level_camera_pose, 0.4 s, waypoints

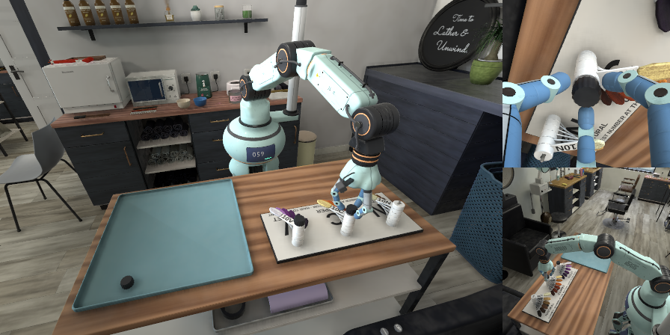R 265 454 498, 0 100 -1, -17 0 99, 37, tips 0 -26 147, 23 13 146, -23 13 147. Base. Camera 567, -2 53 85, 100 3 0
R566614374500600499483500599037t500500500i500500500m500500500 B500500500

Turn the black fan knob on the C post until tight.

R566614374500600499483501599022t500508500i494496500m508495500
